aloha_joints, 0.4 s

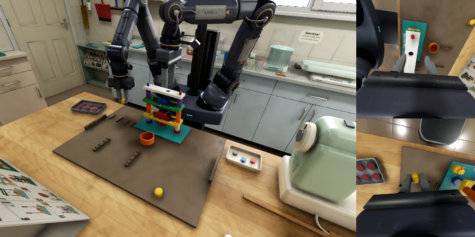R joints -13 14 -13 119 -22 50 0, 371 -233 86, 0 0 -100, -26 97 0, 23. L joints -21 24 22 86 -23 85 -41, 402 28 254, 0 -1 -100, 100 3 0, 50. Torso joints 502. Base. Camera 935 299 491, -77 -31 -56, -42 90 7
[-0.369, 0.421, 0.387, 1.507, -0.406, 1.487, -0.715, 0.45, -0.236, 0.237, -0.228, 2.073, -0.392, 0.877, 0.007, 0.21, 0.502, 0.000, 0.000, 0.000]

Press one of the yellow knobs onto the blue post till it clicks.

[-0.254, 0.519, 0.307, 1.380, -0.403, 1.403, -0.711, 0.38, -0.392, 0.179, -0.128, 1.925, -0.340, 1.159, 0.156, 0.00, 0.502, 0.000, 0.000, 0.000]
